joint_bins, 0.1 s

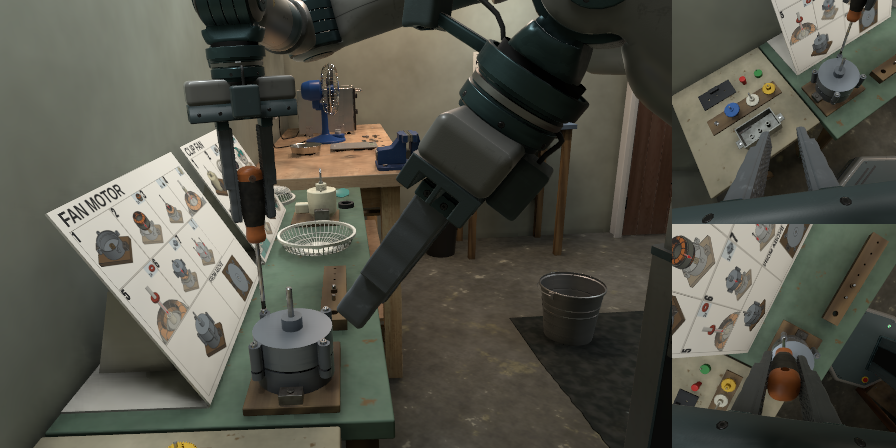R joints 74 23 -81 96 -104 95 153, 604 -66 231, 0 0 -100, -99 -15 0, 32. L joints 14 36 -12 135 -132 95 4, 520 221 229, 45 -36 -82, -62 -78 0, 35. Torso joints 912. Base. Camera 603 570 403, -16 -94 -30, -98 18 -5

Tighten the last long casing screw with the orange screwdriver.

130 128 125 129 130 126 92 44 128 128 128 128 128 128 128 70 128 128 128 128
